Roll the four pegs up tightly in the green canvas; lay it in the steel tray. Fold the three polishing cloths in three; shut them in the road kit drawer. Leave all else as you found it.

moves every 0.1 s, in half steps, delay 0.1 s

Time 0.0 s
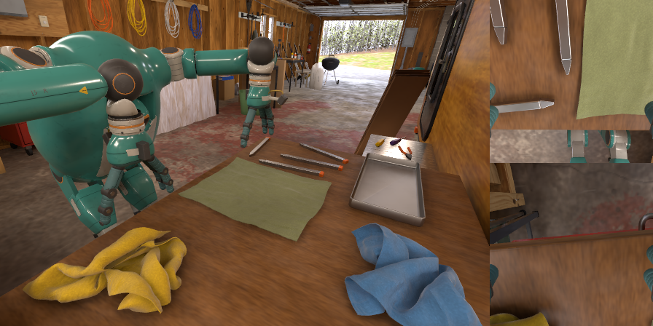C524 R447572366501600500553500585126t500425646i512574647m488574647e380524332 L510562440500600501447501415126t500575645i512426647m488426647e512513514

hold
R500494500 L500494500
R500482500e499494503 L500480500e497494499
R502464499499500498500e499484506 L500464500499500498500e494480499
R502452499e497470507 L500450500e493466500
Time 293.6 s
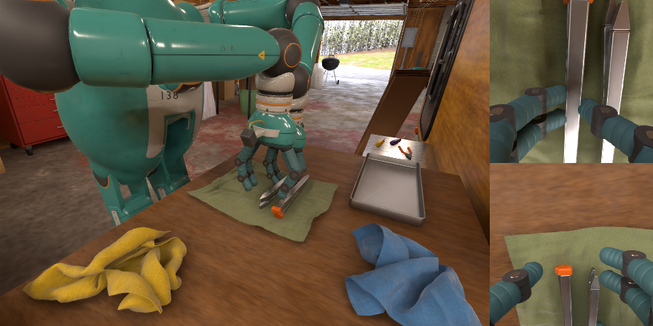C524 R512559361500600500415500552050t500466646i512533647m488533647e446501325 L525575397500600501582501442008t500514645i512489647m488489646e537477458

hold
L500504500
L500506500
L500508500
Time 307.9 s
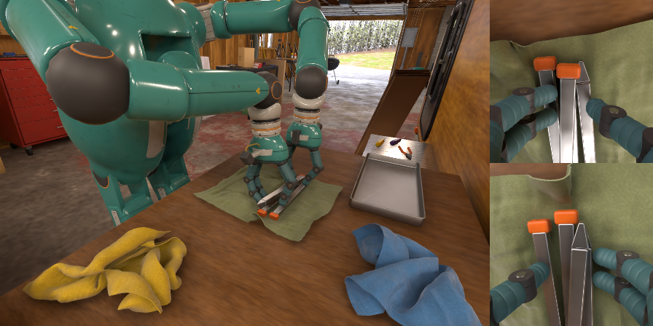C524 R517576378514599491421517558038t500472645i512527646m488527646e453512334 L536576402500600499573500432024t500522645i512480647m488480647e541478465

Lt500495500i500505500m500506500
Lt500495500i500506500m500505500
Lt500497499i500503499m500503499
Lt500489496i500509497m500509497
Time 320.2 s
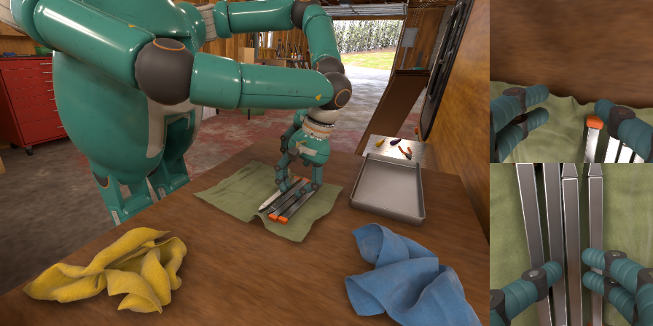C524 R530574385481598511421478557017t500483645i512517647m488517647e470510355 L538570422482598511581521446040t500529645i512472647m488472647e544476480

R503504498t500497501
Rt500496502
Rt500495502
hold
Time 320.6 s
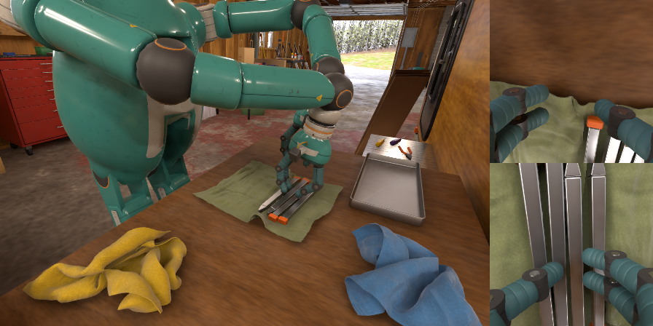C524 R530574385481598511421478557016t500484644i512517647m488517647e470510356 L538570422482598511581521446040t500529645i512472647m488472647e544476480

Rt500494502
hold
R500502500t500493503
R500500500
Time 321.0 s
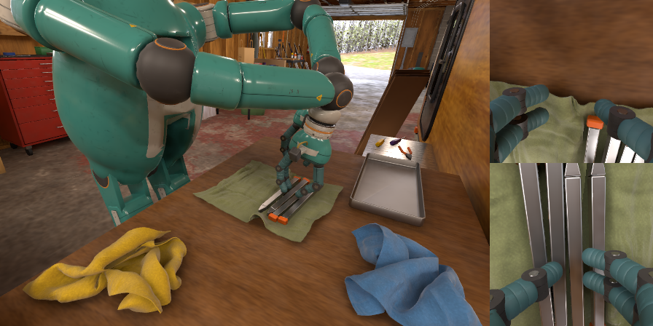C524 R530574385481598511421478557017t500484645i512517647m488517647e470510356 L538570422482598511581521446040t500529645i512472647m488472647e544476480

R503500498t500493502
R504502495
R502506496t500496501
R503506498t500499500
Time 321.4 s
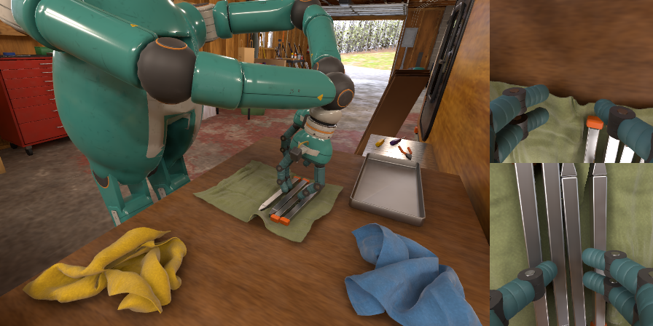C524 R531574385481598511421478557022t500479646i512517647m488517647e471510356 L538570422482598511581521446040t500529645i512472647m488472647e544476480

hold
R503506498t500499501
R503506498t500499501
R505506497
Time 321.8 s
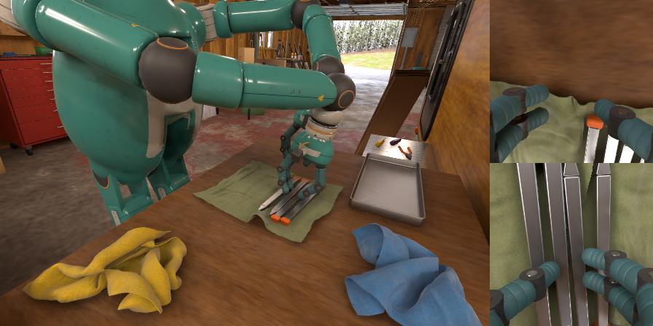C524 R532574384481598511421478557019t500482645i512517647m488517647e471510357 L538570422482598511581521446040t500529645i512472647m488472647e544476480

hold
Rt500496501
hold
Rt500495501
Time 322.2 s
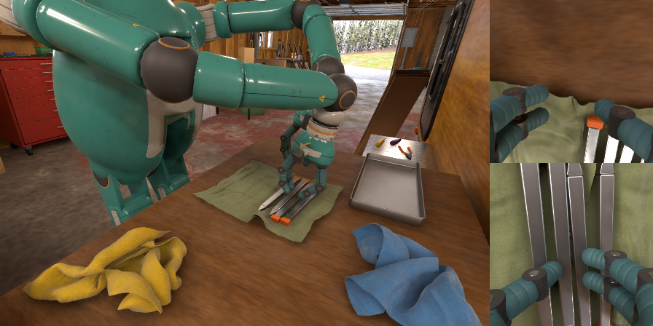C524 R532575384481598511421478557017t500483645i512517647m488517647e471509357 L538570422482598511581521446040t500529645i512472647m488472647e544476480

hold
Rt500494502
R501502497
hold
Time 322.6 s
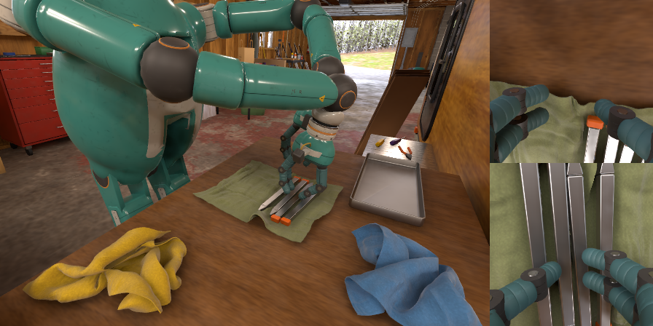C524 R532575384481598511421478557018t500482645i512517647m488517647e471509357 L538570422482598511581521446040t500529645i512472647m488472647e544476480

R505502497
R507502496
R508502495
R509504492
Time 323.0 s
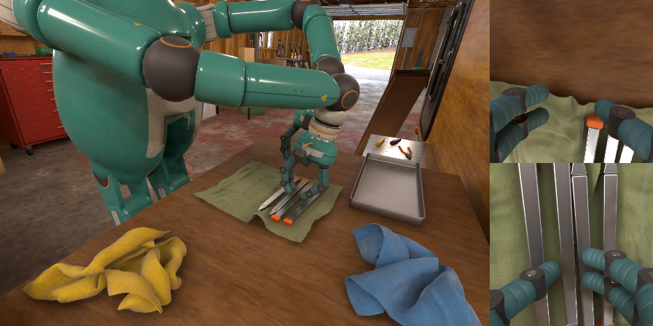C524 R533574384481598511421478557020t500481646i512517647m488517647e472509358 L538570422482598511581521446040t500529645i512472647m488472647e544476480

R509504492
R507502496
R503496498
R500490500
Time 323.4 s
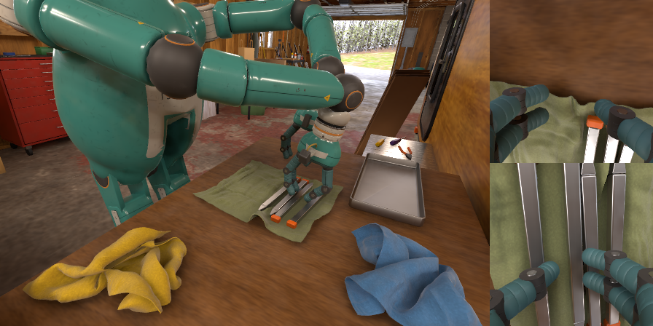C524 R535574382481598511421478557020t500480646i512517647m488517647e473508360 L538570422482598511581521446040t500529645i512472647m488472647e544476480

R502492499498500497500t500499500
R505498497496500493500t500502499
R510502494494500490500t500503499
R514502492492502486500t500503499
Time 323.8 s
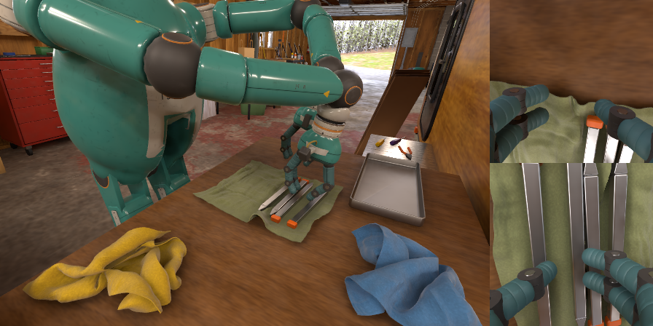C524 R535573382484598509420482558022t500479646i512517647m488517647e472508359 L538570422482598511581521446040t500529645i512472647m488472647e544475480

R515502493491500485500
R515504493492500484500
R512504493492500486500e492494484
R510504494493500488500
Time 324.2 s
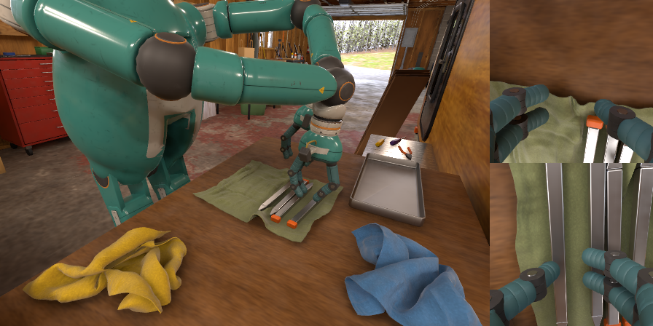C524 R539574380496600503419495559019t500481645i512517647m488517647e471508355 L538570422482598511581521446040t500529645i512472647m488472647e544476480

hold
R502500499
hold
hold
R502504499500502500500
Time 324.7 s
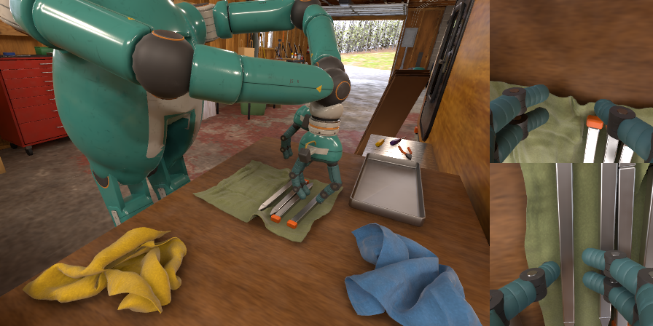C524 R540574379500600500419500559019t500481645i512517647m488517647e470507354 L538570422482598511581521446040t500529645i512472647m488472647e544476480

R503510498500504500500
R502514499500504500500
R502514499
R502514499
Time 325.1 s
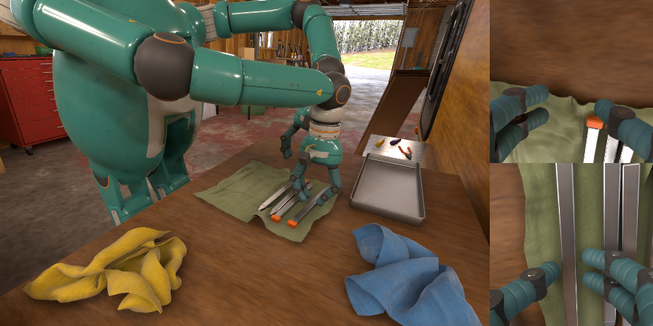C524 R541576379500600500421500561019t500481645i512517647m488517647e470508354 L538570422482598511581521446040t500529645i512472647m488472647e544476480

R500512500
hold
R500502500
Rt500504500i500496500m500495500
Rt500505500i500495500
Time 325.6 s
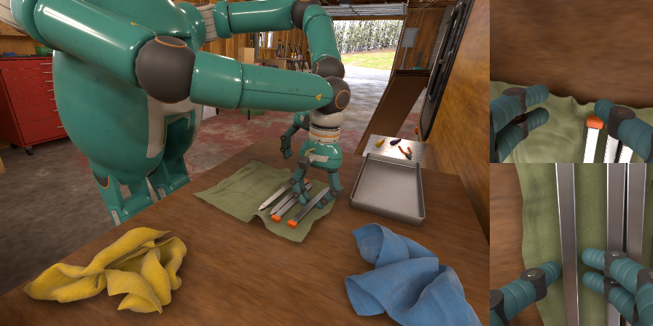C524 R541578379500600500421500561019t500481645i512517647m488517647e470509355 L538570422482598511581521446040t500529645i512472647m488472647e544476480

Rt500505500i500495500m500495500
Rt500503499i500497499m500497499
Rt500511496i500491497m500491497
Rt500517492i500486494m500486494
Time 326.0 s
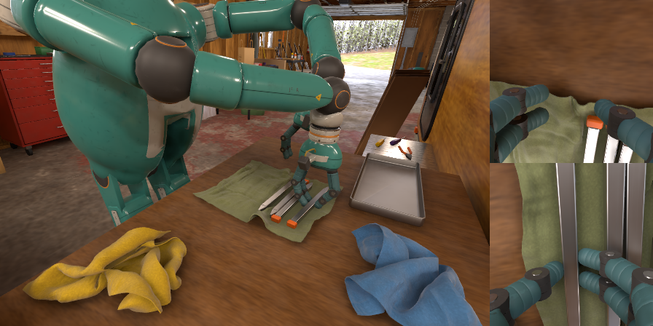C524 R541578379500600500421500561012t500485646i512514647m488514647e470509355 L538570422482598511581521446040t500529645i512472647m488472647e544476480

Rt500516493i500487495
Rt500514494i500489496m500488496
Rt500513495m500489496
Ri500490496m500490496
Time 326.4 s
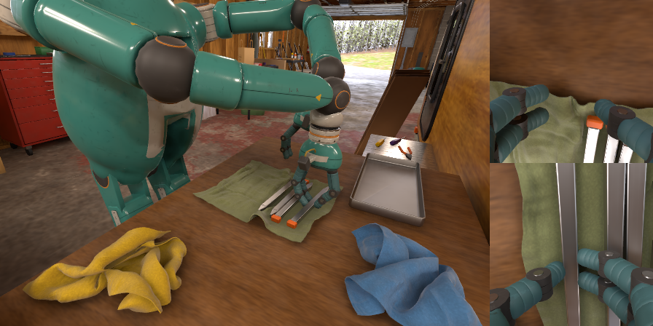C524 R541578379500600500421500561009t500487645i512512646m488512646e470509355 L538570422482598511581521446040t500529645i512472647m488472647e544476480

Rt500512495
Rt500511496i500491497m500491497
Rt500510496i500492497m500492497
hold
Rt500509496i500493497
Rm500493497
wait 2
R500492500t500510496m500492497
R500486500i500492497m500491497
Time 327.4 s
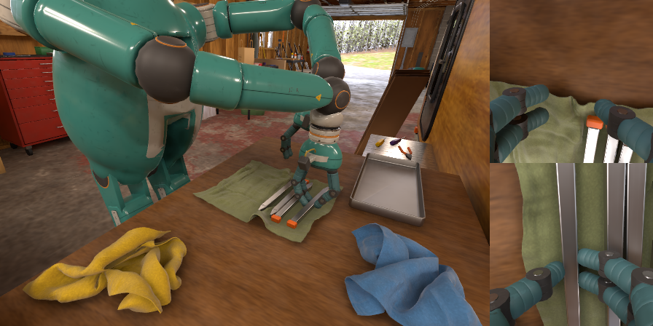C524 R541578379500600500421500561010t500486645i512513647m488513647e470509355 L538570422482598511581521446040t500529645i512472647m488472647e544476480

R498482501
R493482504
R487486506
R484492508500498500500
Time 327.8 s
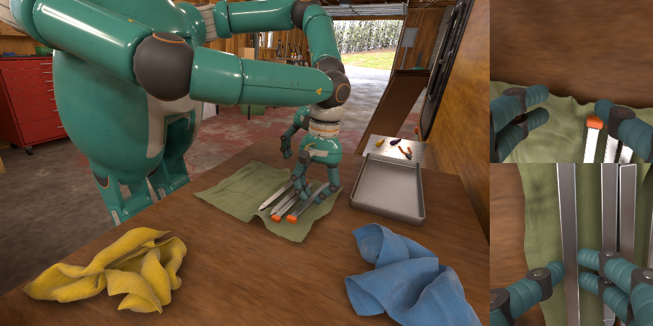C524 R540575379500600500421500561009t500486645i512513647m488512647e470508354 L538570422482598511581521446040t500529645i512472647m488472647e544476480

R479496511
R477498512500498500500
R477500512501498502500
R480500513501498502500
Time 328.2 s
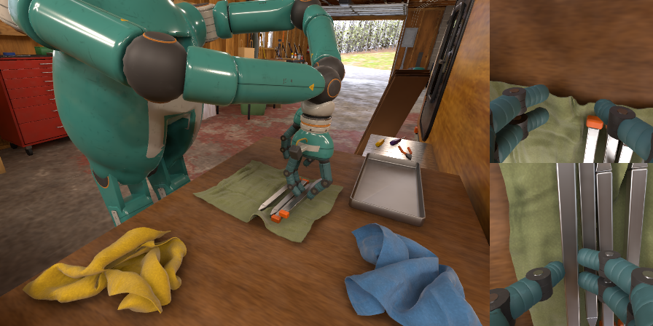C524 R536573381500600500420500560009t500486645i512513647m488512647e468508350 L538570422482598511581521446040t500529645i512472647m488472647e544476480

R485500509500498500500
R489500505
R495502503
R498504501
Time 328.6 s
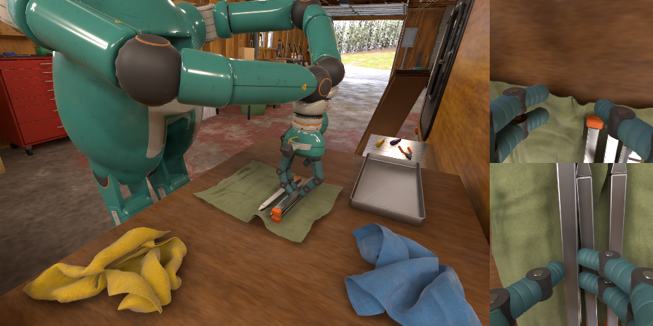C524 R533573383500600500419500559009t500486645i512513647m488512647e466509348 L538570422482598511581521446040t500529645i512472647m488472647e544476480

hold
hold
hold
R499502503
R499504503t500507497i500494498m500494498
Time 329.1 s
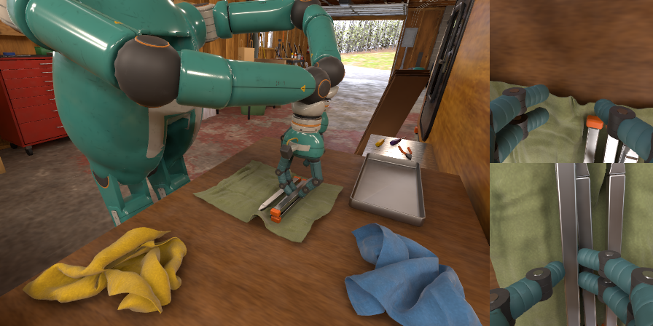C524 R532574384500600500419500559009t500486645i512513647m488512647e466509348 L538570422482598511581521446040t500529645i512472647m488472647e544476480

Rt500502499i500498499m500498499
Rt500499500i500501500m500501500
Rt500498500i500502500m500502500
Rt500497500i500503500m500503500
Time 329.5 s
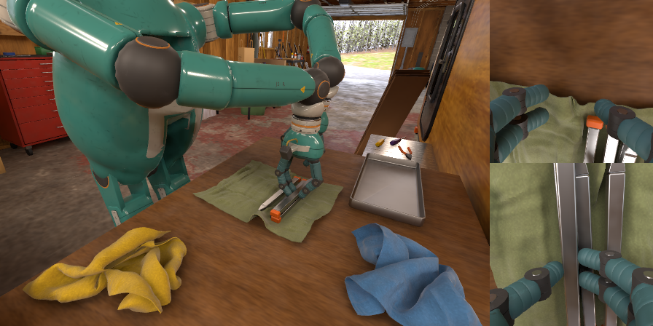C524 R532574384500600500419500559012t500485645i512514647m488513647e466510348 L538570422482598511581521446040t500529645i512472647m488472647e544476480

Ri500503500m500503500
Rm500503500
hold
hold
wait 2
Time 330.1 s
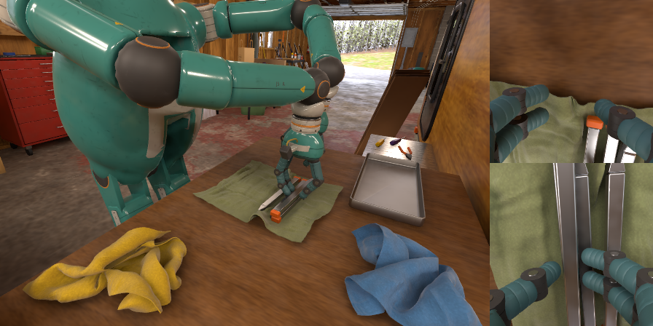C524 R532574384500600500419500559018t500482646i512517647m488517647e466510348 L538570422482598511581521446040t500529645i512472647m488472647e544476480

hold
R500492500
R502482499
R502480499
R498484501
R492490505
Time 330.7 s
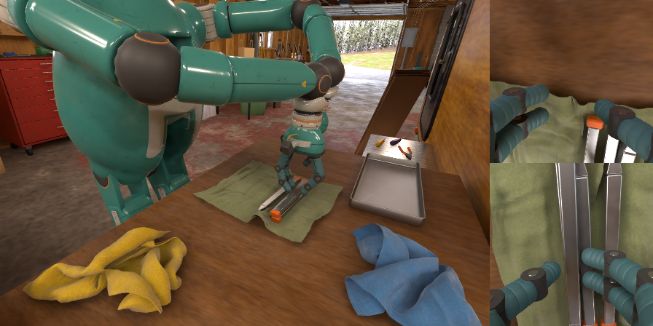C524 R532572384500600500419500559018t500482646i512517647m488518647e466508348 L538570422482598511581521446040t500529645i512472647m488472647e544476480

R485496509
R476500515500498500500
R469500519
R469500522
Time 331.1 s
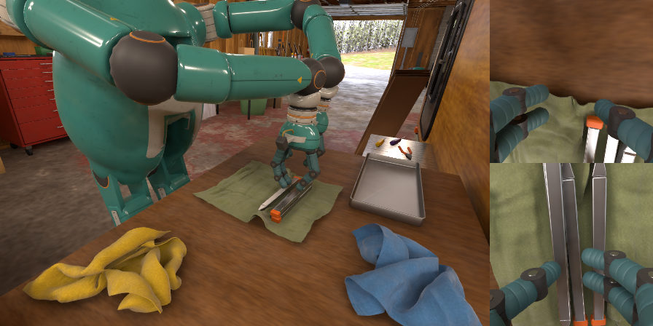C524 R529570386500600500419500558018t500482646i512517647m488518647e465508346 L538570422482598511581521446040t500529645i512472647m488472647e544476480

R472502520
R480510513
R488518507
R493522504
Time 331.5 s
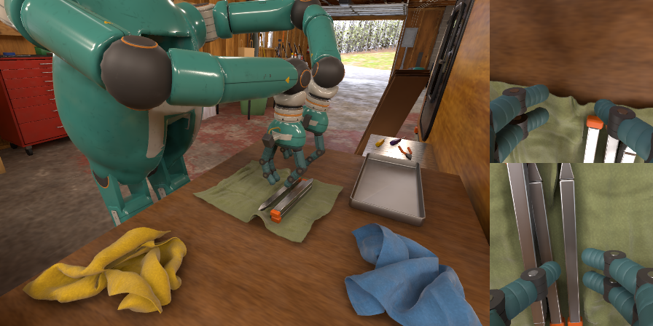C524 R523571390500600500419500558018t500482646i512517647m488518647e463510344 L538570422482598511581521446040t500529645i512472647m488472647e544476480

R498520501
R500516500
R498510501
R497506502500498500500
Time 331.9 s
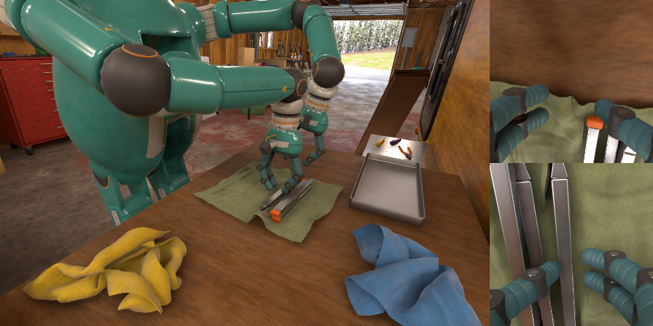C524 R522575390500600500419500558018t500482646i512517647m488518647e463512345 L538570422482598511581521446040t500529645i512472647m488472647e544476480

R493502504
R492500505t500499500
R492500505
hold
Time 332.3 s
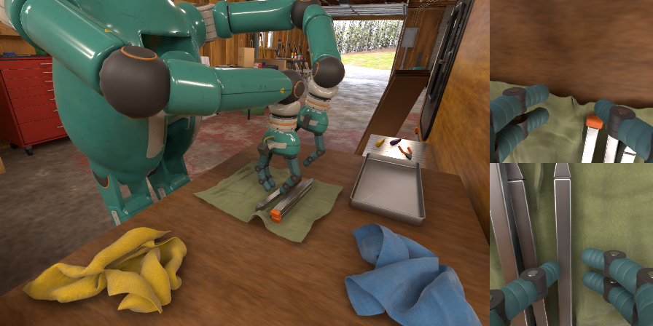C524 R521576391500600500418500557019t500482646i512517647m488518647e462513345 L538570422482598511581521446040t500529645i512472647m488472647e544476480

hold
hold
R503502498500504500500
R507502496500508500500t500501500
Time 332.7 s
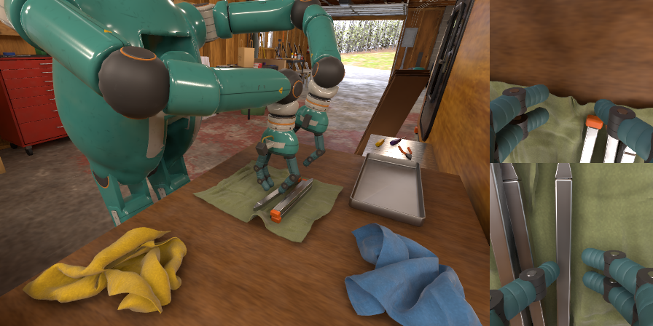C524 R520576391500600500418500557020t500481646i512517647m488518647e462513344 L538570422482598511581521446040t500529645i512472647m488472647e544476480

R505504497500508500500
R503506498500506500500
R502508499500504500500
R502508499
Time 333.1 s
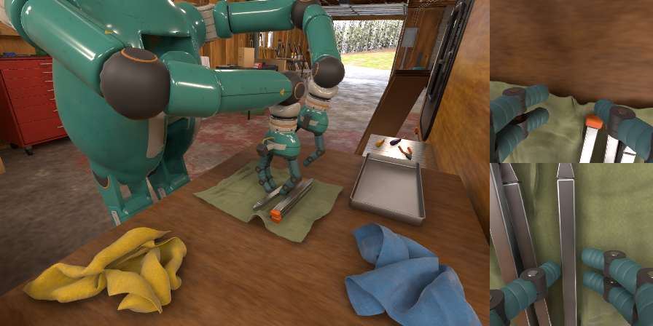C524 R522577391500600500421500562019t500482645i512517647m488518647e462513345 L538570422482598511581521446040t500529645i512472647m488472647e544476480

R500504500500502500500
hold
hold
Rt500504500i500495500m500495500
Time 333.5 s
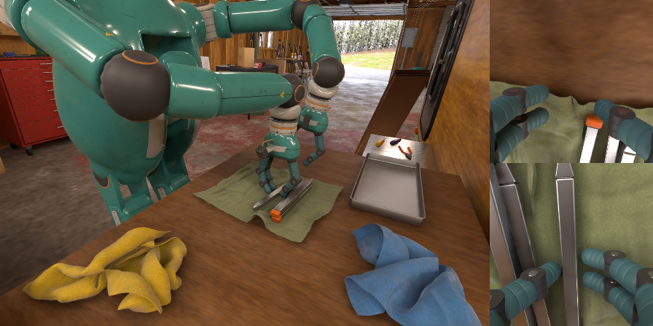C524 R522578391500600500422500563018t500482645i512517647m488518647e462514345 L538570422482598511581521446040t500529645i512472647m488472647e544476480

Rt500505500i500494500m500494500
Rt500505500
Rt500507498i500494498m500494498
Rt500516493i500487495m500487495
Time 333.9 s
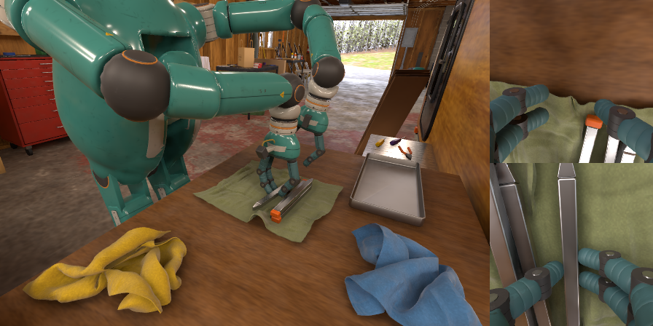C524 R522578391500600500422500563011t500485646i512514647m488513647e462514345 L538570422482598511581521446040t500529645i512472647m488472647e544476480

Rt500519491i500484493m500484493
Rt500516493i500487495m500487495
Rt500514494i500489495m500489495
Rt500512495i500490496m500490496
hold
Rt500511495i500491496m500491496
Rt500511496i500491497
Rm500491497
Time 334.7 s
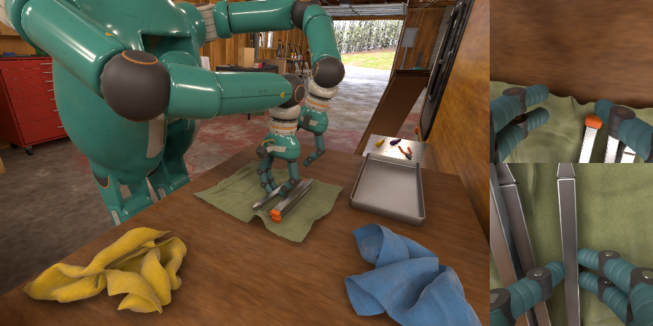C524 R522578391500600500422500563009t500486645i512513647m488512647e462514345 L538570422482598511581521446040t500529645i512472647m488472647e544476480

hold
hold
R500494500t500510496
R500486500i500492497m500492497
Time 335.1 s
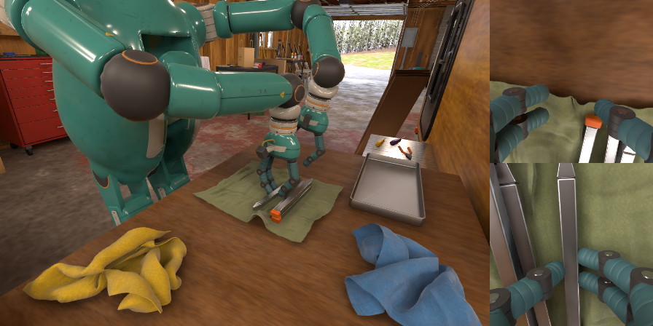C524 R522578391500600500422500563009t500486646i512513647m488513647e462514345 L538570422482598511581521446040t500529645i512472647m488472647e544476480

R502480499t500509496
R502478499i500493497m500493497
R503478498500498500500
R507478496500496500500
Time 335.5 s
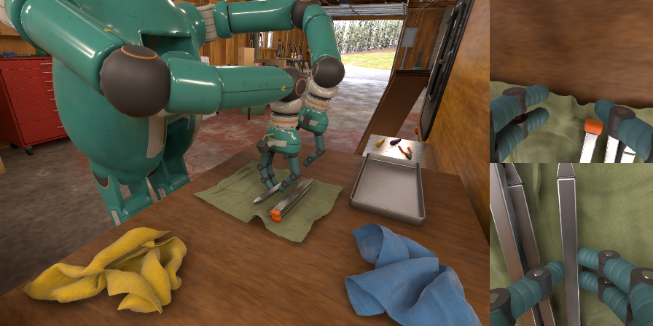C524 R522574391500600500422500563009t500486646i512513647m488513647e462512345 L538570422482598511581521446040t500529645i512472647m488472647e544476480

R510484494500496500500i500492497m500492497
R511492491500496500500t500510496i500491497m500491497
R514498489500496500500t500511496
R519500488500494500500
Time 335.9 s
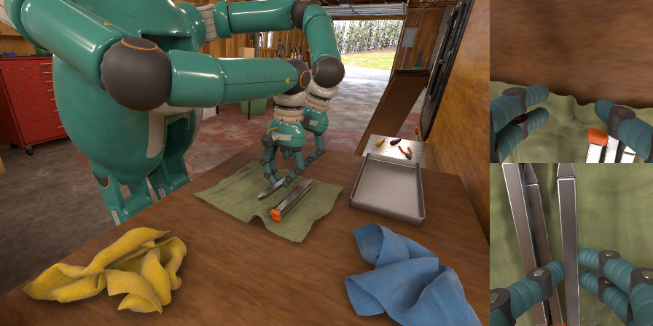C524 R523571390500600500421500561009t500486645i512513647m488513647e463510345 L538570422482598511581521446040t500529645i512472647m488472647e544476480

R519500488500494500500
R517500489500494500500
R512500493t500509496i500492497m500492497
R508500495500498500500
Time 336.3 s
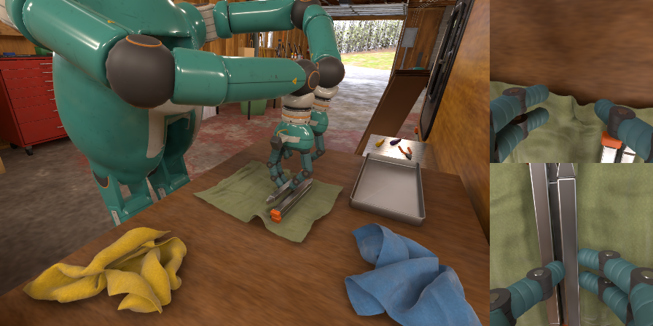C524 R527571387500600500418500557009t500486646i512513647m488513647e465509346 L538570422482598511581521446040t500529645i512472647m488472647e544476480

R503502498i500493497m500493497
Rt500508497
R500502500t500509497m500492497
hold
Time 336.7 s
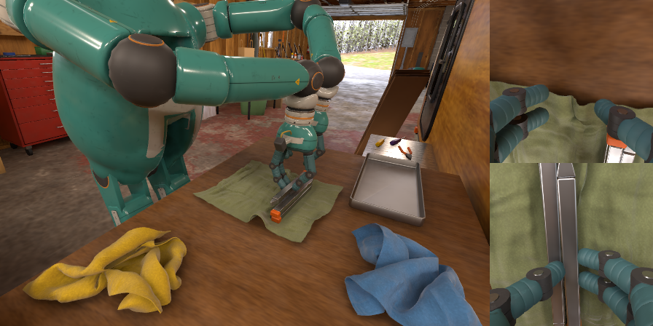C524 R529571386500600500417500556010t500486645i512513647m488513647e465509346 L538570422482598511581521446040t500529645i512472647m488472647e544476480

Rt500510496i500492497
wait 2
R500502500
R500504500
hold
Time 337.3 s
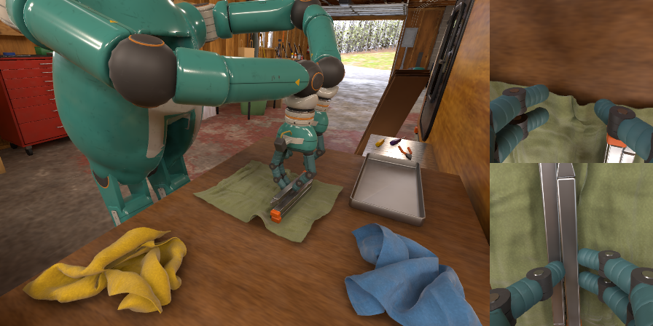C524 R529571386500600500417500556009t500486646i512513647m488513647e465509346 L538570422482598511581521446040t500529645i512472647m488472647e544476480

Rt500507497i500494498m500494498
Rt500502499i500498499m500498499
Rt500499500i500501500m500501500
Rt500498500i500502500m500502500
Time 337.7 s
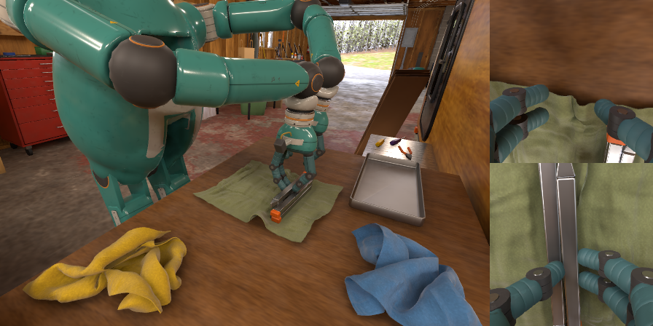C524 R529572386500600500417500556010t500486646i512513647m488513647e465509347 L538570422482598511581521446040t500529645i512472647m488472647e544476480

Rt500497500i500503500m500503500
Rt500498500m500503500
hold
Rm500501500
